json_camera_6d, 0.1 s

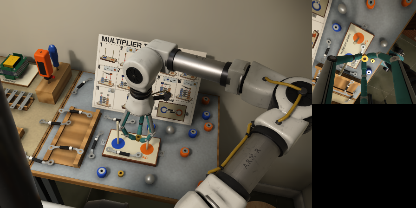R -58 106 885, -8 68 73, -21 71 -68, 14, tips 0 -12 199, 13 8 200, -12 7 200. Base. Camera 870, 9 -67 -74
{"arm": {"position": [-0.058, 0.106, 0.885], "rotation": [0.975, 0.204, -0.083, -0.206, 0.709, -0.675], "gripper": 0.014, "thumb": [0.000, -0.012, 0.199], "index": [0.013, 0.008, 0.200], "middle": [-0.012, 0.007, 0.200]}, "base": [0.000, 0.000, 0.000]}

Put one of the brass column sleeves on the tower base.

{"arm": {"position": [-0.108, 0.050, 0.884], "rotation": [0.981, 0.184, -0.055, -0.172, 0.719, -0.674], "gripper": 0.000, "thumb": [0.000, -0.004, 0.197], "index": [0.002, 0.002, 0.196], "middle": [-0.001, 0.002, 0.196]}, "base": [0.000, 0.000, 0.000]}
